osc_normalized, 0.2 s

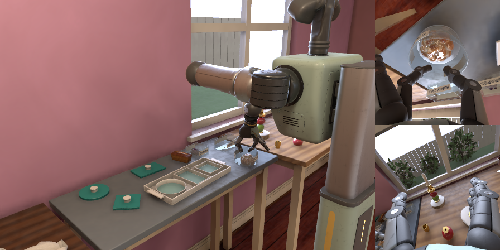R 317 -521 274, 100 -3 -7, -5 -95 -30, 126, tips 0 -75 145, 23 74 147, 0 74 147, -23 74 147. L 410 -88 65, 25 -15 -96, 51 86 0, 23, tips 0 21 145, 23 -102 129, 0 -19 147, -23 -102 129. Base. Camera -482 1011 631, 74 -61 -30, -64 -77 -1

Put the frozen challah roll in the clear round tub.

[0.000, 0.000, 0.000, 0.000, 0.000, 0.000, -1.00, 0.000, 0.000, 0.000, 0.000, 0.000, 0.000, 0.000, 0.000, 0.000, 0.000, 0.000, 0.000, -0.010, 0.002, 0.000, 0.011, 0.014, 0.035, 0.65, 0.000, 0.000, 0.000, 0.000, 0.000, 0.000, 0.000, 0.000, 0.000, 0.000, 0.000, 0.000, 0.000, 0.000, 0.000]
